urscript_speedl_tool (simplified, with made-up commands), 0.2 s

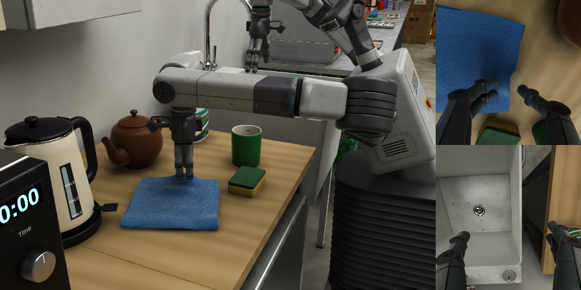R 135 310 1379, 0 100 0, -42 0 -91, 126, tips 0 -75 146, 12 74 147, -12 74 147. L -78 452 898, 0 99 11, -3 -11 99, 32, tips 0 24 145, 12 -24 147, -12 -26 147. Camera 501, 0 40 92, 100 0 0

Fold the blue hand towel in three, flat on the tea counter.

right: speedl(in_tool([0.000, 0.000, 0.000, 0.00, 0.00, 0.00]), a=5)
right: rq_move(0)
right: set_thumb([0.000, 0.000, 0.000])
right: set_index([0.000, 0.000, 0.000])
right: set_middle([0.000, 0.000, 0.000])
left: speedl(in_tool([-0.006, 0.000, 0.001, 0.01, 0.02, 0.00]), a=5)
left: rq_move(193)
left: set_thumb([0.000, 0.000, 0.000])
left: set_index([0.000, 0.000, 0.000])
left: set_middle([0.000, 0.000, 0.000])
